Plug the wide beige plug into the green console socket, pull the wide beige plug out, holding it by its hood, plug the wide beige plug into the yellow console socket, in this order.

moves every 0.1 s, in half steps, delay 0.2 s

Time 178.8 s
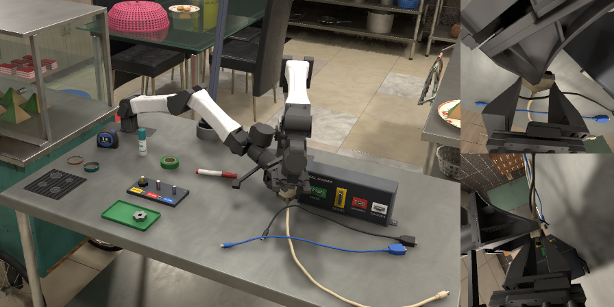C528 R546707572558522421499597526015 L547708574501600502600500496052

hold
L500500498500500498518
hold
hold
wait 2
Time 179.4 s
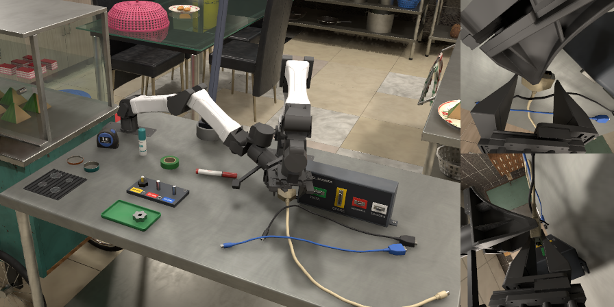C528 R546707572558522421498596526015 L546708574500600502600500496070

L500498498
L500494498
L501480494496498499500
R498512498502500498500 L499466492494498501480
R498502498503502492500 L496446487491498507500
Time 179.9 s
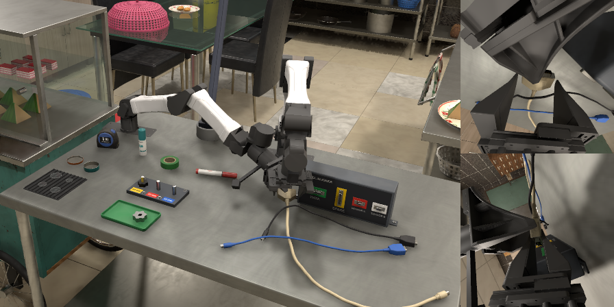C528 R546707572558522421498596526015 L547708574500600502600500496070

R497490495505504483500 L492430485487496516500
R492480487508504473500 L489420480483494528500
R491478482514502466500 L486416475480492537500
R490470476510500463500 L490420476482492540500
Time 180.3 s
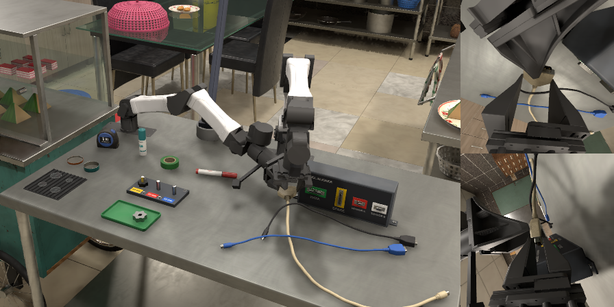C528 R545704571557517420507596526015 L546701572496600499600504499050

R489464470506500462500 L495430479485492540500
R490464476500500472500 L502448486491494531500
hold
R500502500500500502500 L500502500500500498500
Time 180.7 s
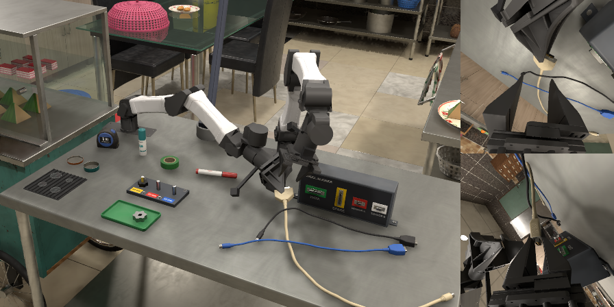C528 R543705567559514421526590535015 L545689567471595489596530503050

R502502502 L500510502
hold
hold
hold
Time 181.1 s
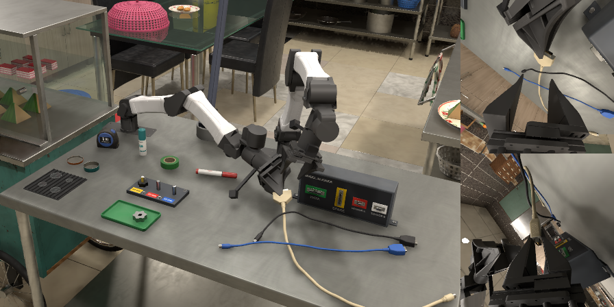C528 R542706567559516421525589537015 L545688567470594487595531503050

L502506500501498504500
L504508499502496511500
L505510495504494523500
L513516492507490532500
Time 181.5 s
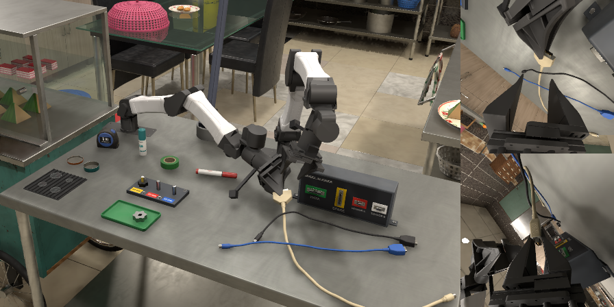C528 R542706567559516421525589537015 L545688567468594488595532504050

L517526493510488538500
L517528495512488538500
L510526500511490534500
L506524501510492528500
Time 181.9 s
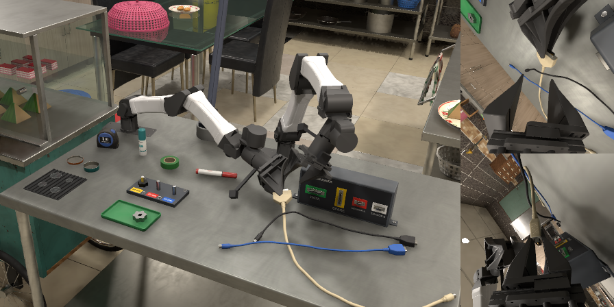C528 R542706567559516421525589537015 L548690565451586488585551512050

L504522503510492524500
L506522503511494522500
L504522503511494522500
L502522502511494522500
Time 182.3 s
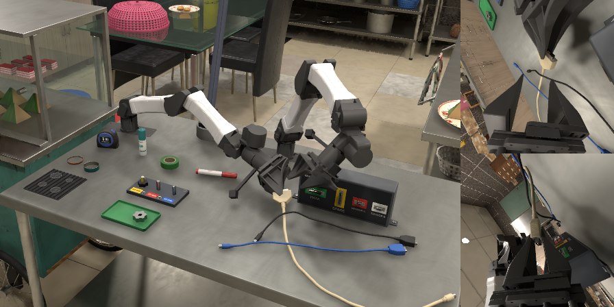C528 R542706567559516421525589537015 L549693565437577488574564519050

L501520504511492522500
R502486498 L501520504511492522500
R501474494495500493500 L502518502509492522500
R498460489494500489500 L500516502509494522500
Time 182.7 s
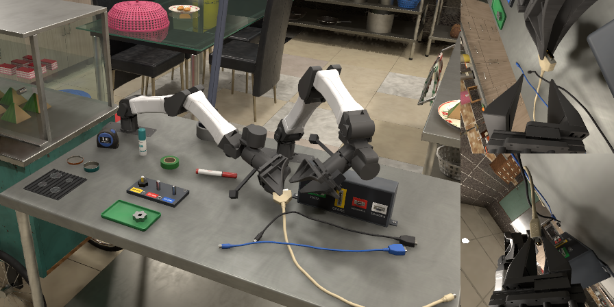C528 R543706567559516421525589537015 L549695565428569488565572525050

R501434492490498484500 L498516502508492524500
R502410490487498478500 L500516500508492526500
R503398492488498476500 L500514498509488530500
R505394495485496477500 L501514494509486532500
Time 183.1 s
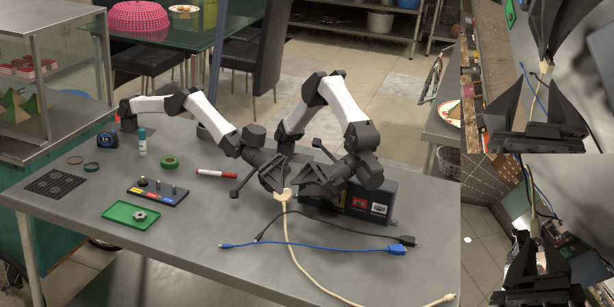C528 R542704566560513421528589536015 L549697564420559487553579531050

R503402496 L501512496507488530500
L501510496507492521500
R502426498 L500508500506496513500
hold
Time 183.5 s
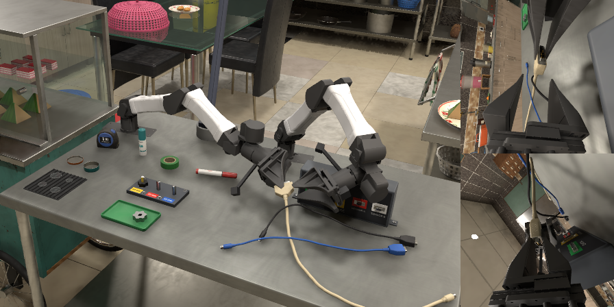C528 R543699566561508421533588535015 L549698563413546482537585536050

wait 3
L502504500
L502502500501498504500
hold
L502502498
hold
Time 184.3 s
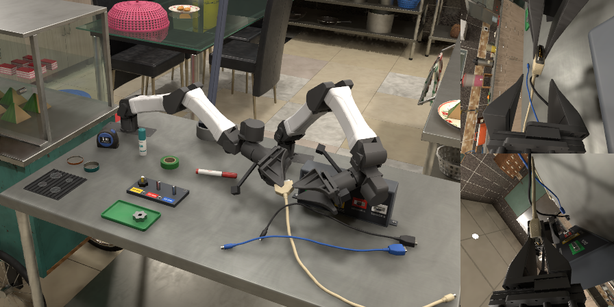C528 R543698566561508421533588535015 L549698563411542481533586538050

hold
L492504499501502504500
L484506497501506504500
L476508498501508504500
L468508499501510504500
L463510502501508504500
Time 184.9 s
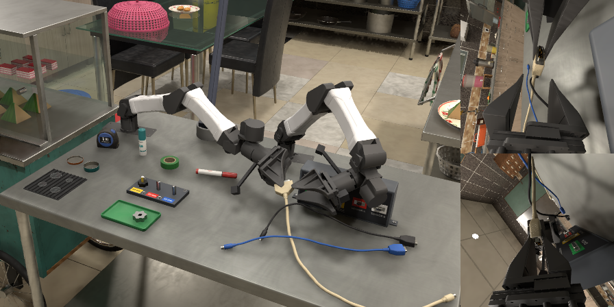C528 R543698566561508421533588535015 L548698563410541484533587538050

L467512503501506504500
L475510504
L481504503
hold
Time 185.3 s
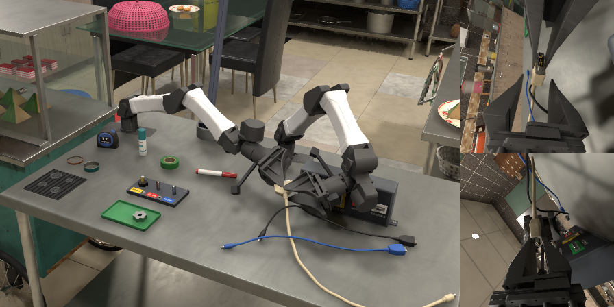C528 R543698566561508421533588535015 L542700563409540488534587536050

hold
hold
hold
hold
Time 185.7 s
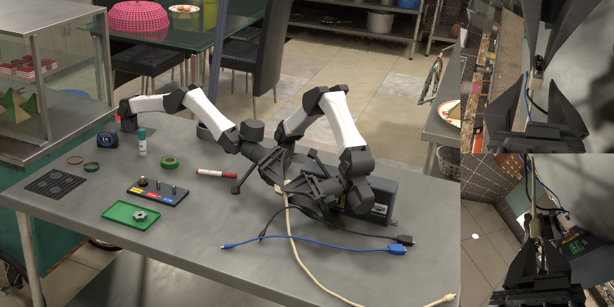C528 R543698566561508421533588535015 L541701563409540489533587537050

L494492501498500502460
L494492501498500502460
L494492499498500502460
L494492499498502502473
hold
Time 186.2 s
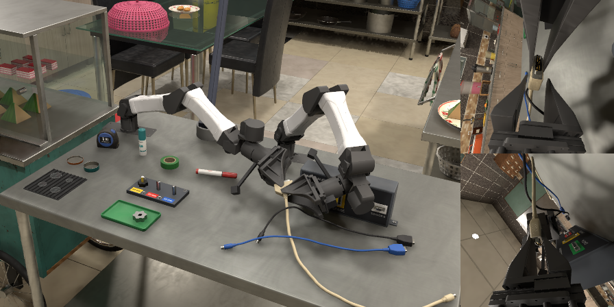C528 R543698566561508421533588535015 L541701563409540489533587537027

hold
hold
hold
hold
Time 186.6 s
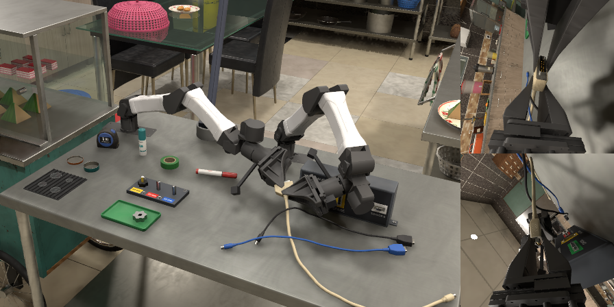C528 R543699566561509422532588535015 L541700563408539488532587537015

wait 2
R501428496488500486525
L498498502496502497500
L498500500497504495500
R500432498 L502504498496506489500
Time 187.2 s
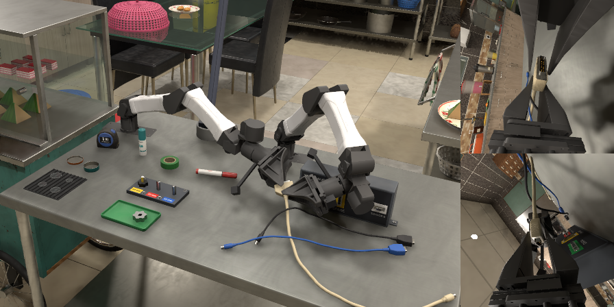C528 R543699566561508421533588535038 L541701563409539488532587537015

R498438500 L507506495493508481500
R491450509495504493500 L513512492491510470500
R485456520498508498535 L522518489486512461500
R476452521496510501500 L533516483481512456500
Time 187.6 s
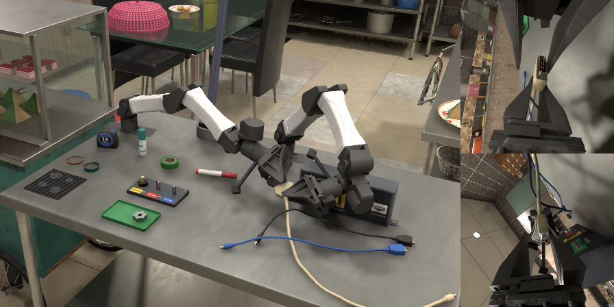C528 R543697566562507422534588534040 L541702563411545492540585536015

R478448521491508507500 L536512477475514455500
R492456515486498512500 L536502475474514457500
R505476507483490520500 L534496479474514459500
R515494504482484523500 L531492481474518461500
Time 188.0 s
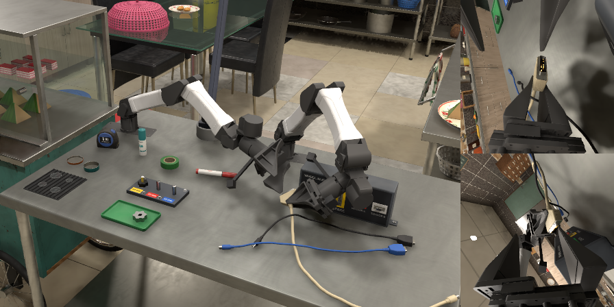C528 R540697570558511419529590533075 L546708563425566496563573526015

R520506501480480525500 L531490481473520463500
R520516499480478525500 L534490479475520466500
R519528495479478527500 L538488480475520466500
R515538492482480525500 L540486478473522465500
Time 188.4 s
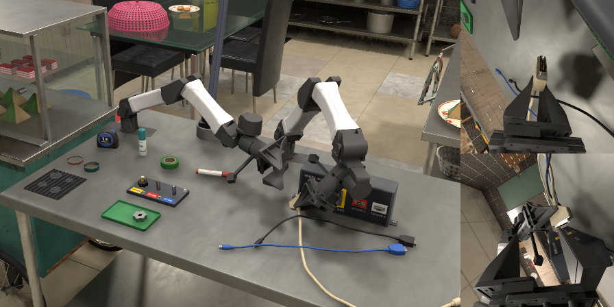C528 R542695571565511425512596524075 L552711561443582496581557511015

R512540490482482523500 L543482474473526465500
R509530491487486518500 L545480473473526467500
R507518493490490511500 L547478473475526468500
R505508497493494505500 L549476471475528468500
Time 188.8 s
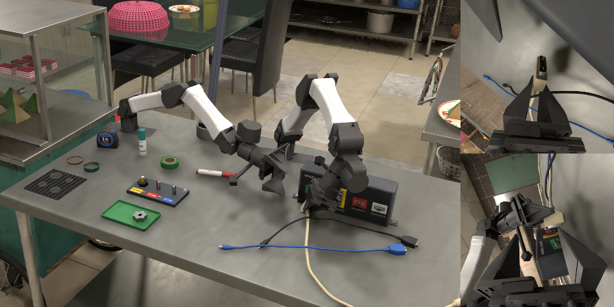C528 R545699571572513432493599512075 L559712560460592495592539492015

L549476469475528468500
L550472465475528468500
R502512498500498502500 L550468465477528468500
L545468473480526473500
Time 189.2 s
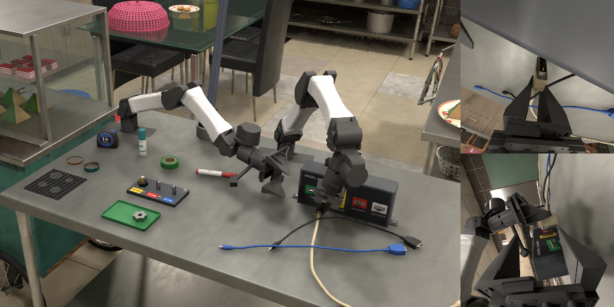C528 R546700570574513434490599509075 L568712558477597492594520472015

R501510496 L540470480481520477500
L528474488484512485500
L517478497487506490500
L511484498
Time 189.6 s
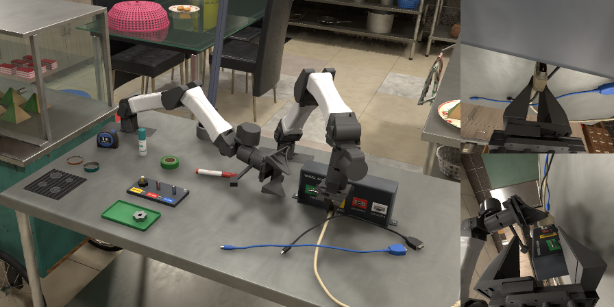C528 R546699570574513434490599509075 L576710555490599488590503457015

hold
hold
hold
hold
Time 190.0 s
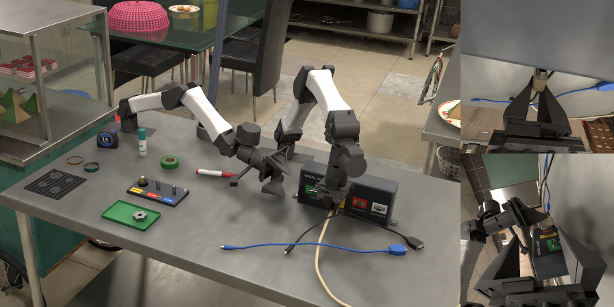C528 R546699570574513434490599509075 L576710556492599487590502456015

hold
L512486500
L517490509494500497500
L522490516497500495500
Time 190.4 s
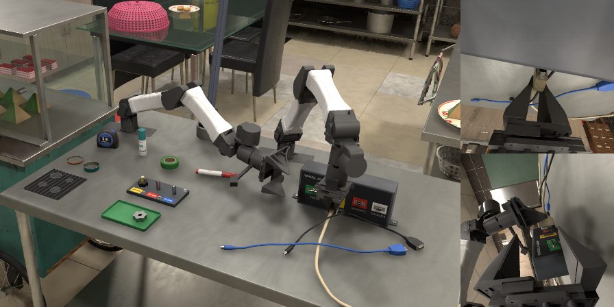C528 R546699570574513434490599509075 L576710556491599487590502456015

L526488516
L520484513
L518484511494500497500
L518484517499500496500
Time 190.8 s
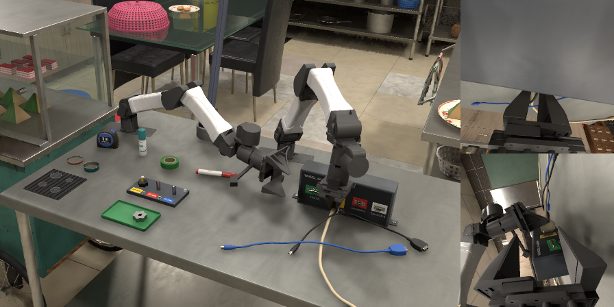C528 R546699570574513434490599509075 L579711561492599488590502456015

L518486527505498493500
L509486532509498493500
L505486533511498496500
L504490529509498495500
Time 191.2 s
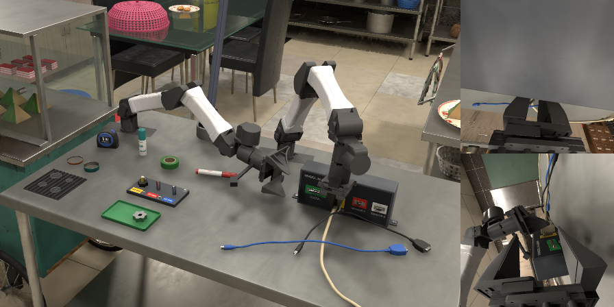C528 R546699570574513434490599509075 L580710562492599489590502456015

L504496527
L512504524
L517508521511498498500
L519506523512498498500
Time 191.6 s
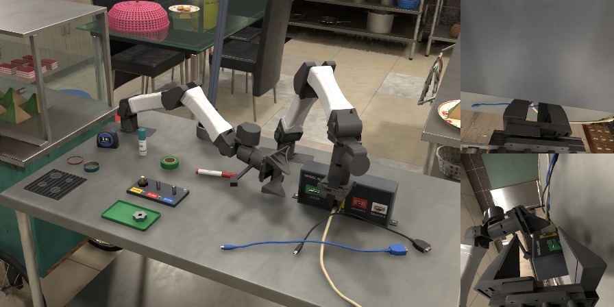C528 R546699570574513434490599509075 L579711562493599489590502456015

L522502526514498498500
L521492524
L519480521509498495500
L514476527
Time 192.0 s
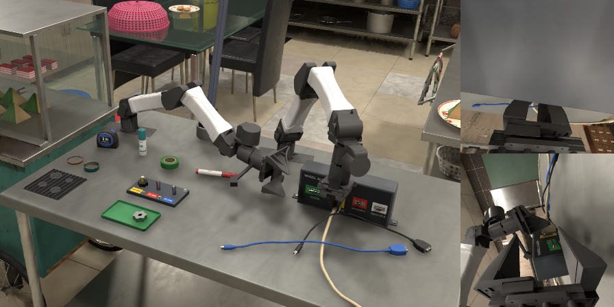C528 R546699570574513434490599509075 L580711563491599490590503456015

L507478530
L504480529505498493500
L502486527
L505500529509496495500
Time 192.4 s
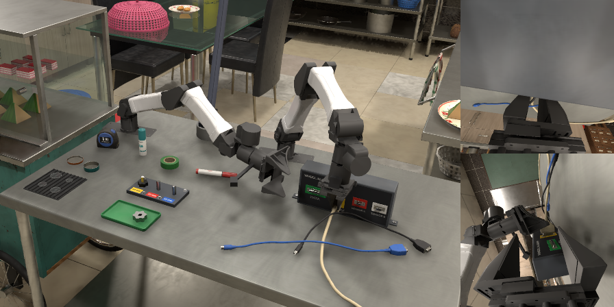C528 R546699570574513434490599509075 L579710563492599490590503456015

L511514532512496498500
L511510532514498498500
L513504532
L518496541513496492500
L520490552512496488500
L522494562519494493500
L525500575530494501500
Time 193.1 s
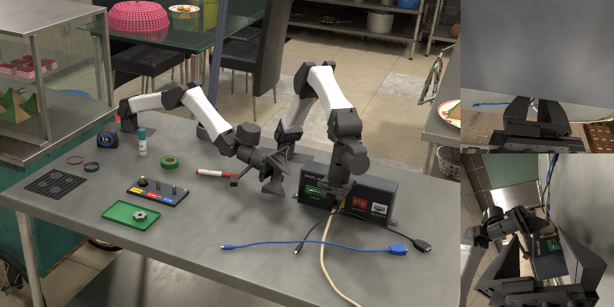C528 R546699570574513434490599509075 L580710563493599489590502456015

L527500583542494503500
L530500592551492500500
L533498600556492491500
L535494609555494482500
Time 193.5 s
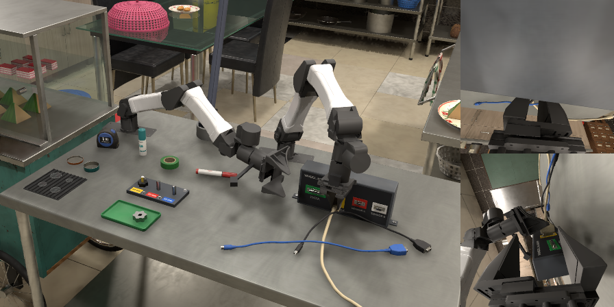C528 R546699570574513434490599509075 L580710563491599487589502455015

L540488620552494476500
L544480631548494475500
L546476645551492482500
L548476656557490487500
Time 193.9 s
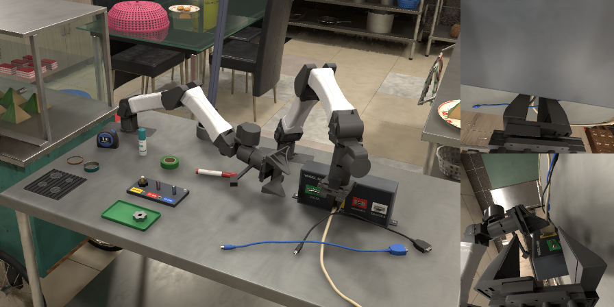C528 R546699570574513434490599509075 L580710563492599493589504456015

L548476657560490489500
L548476657
hold
R500512498
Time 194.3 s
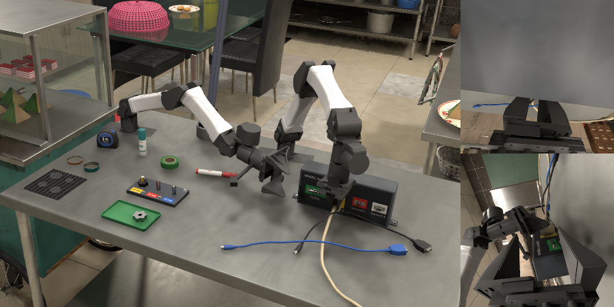C528 R546699570574513434490599509075 L580710564493599490589502455015

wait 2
L556464683567488484500
L564454709572486483500
L566450731584486481500
L572448746601486476500
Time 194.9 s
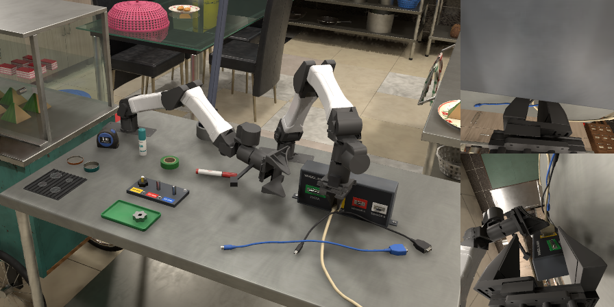C528 R546699570574513434490599509075 L580710564492599489589502455015

L582454746610486469500
L591462743617488462500
L593466740620490460500
L594466738
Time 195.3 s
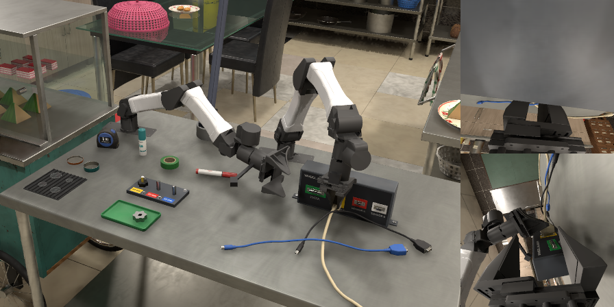C528 R546699570574513434490599509075 L580710564490599486589502455015

L588454747610492469500
L583442756604492472500
L580438762601492476500
L576436759601490476500
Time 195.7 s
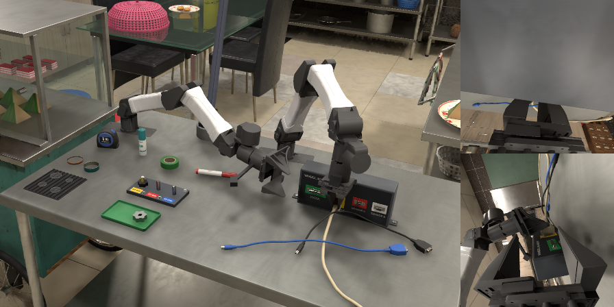C528 R546699570574513434490599509075 L580710565492599490590503457015

L568444732595490477500
L561452700585492477500
L553460666572492481500
L543468634559494483500
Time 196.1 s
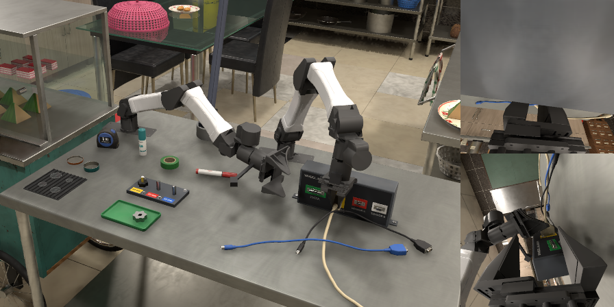C528 R546699570574513434490599509075 L580710565490599486590503456015

L534476603547496485500
L525484571534496489500
L516492539520498491500
L508496511509498493500
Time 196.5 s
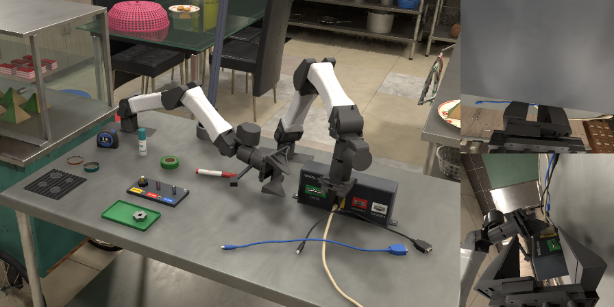C528 R546699570574513434490599509075 L580710564490599486590503456015

L507498505507498493500
hold
hold
L508498511507500495521
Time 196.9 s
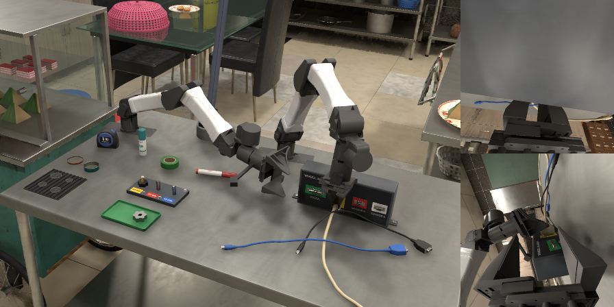C528 R546699570574513434490599509075 L580710563490599486590503456015

hold
L507498509
hold
hold
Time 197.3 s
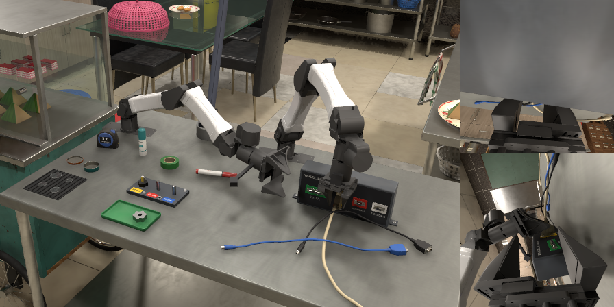C528 R546699570574513434490599509075 L580710563490599486590503456036

hold
R500510500 L506498503503500496500
R495498503500500502500 L502488498498500498500
R487486508502504502500 L500472490494500499500
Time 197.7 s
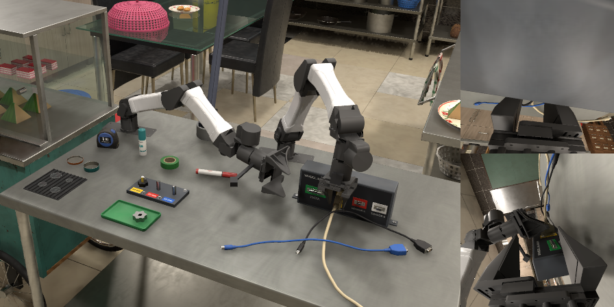C528 R546699570574513434490599509075 L580710564491599488590503456036

R475462516503508505500 L497448481486500500500
R468432523502512502500 L492424472477498502500
R467408531498514500500 L485408469473498506500
R470408534498514498500 L482406471471500505500
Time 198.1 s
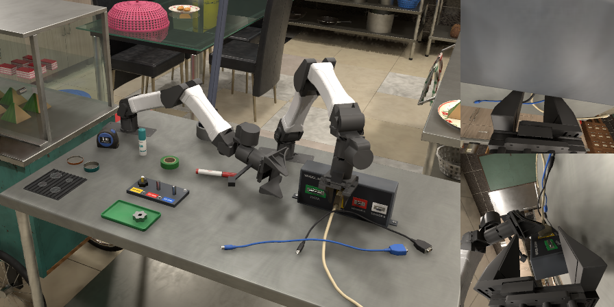C528 R544700572572516432488599511075 L580707562491598485590501456036

R477428531500510498500 L485422481477500504500
R482456522500506500500 L487442490483500503500
R488480512
L492476497
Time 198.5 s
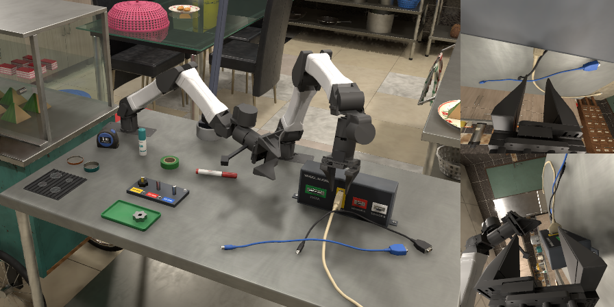C528 R538687577566516427488599511075 L578693557489595470590497457036

R495492505502502500500
hold
hold
hold
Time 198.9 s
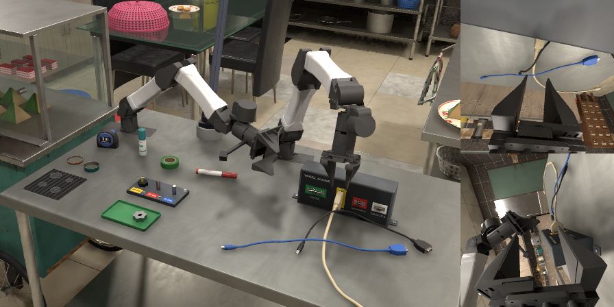C528 R537686578565517426488599512075 L578691557488594468590496457036

hold
hold
hold
hold
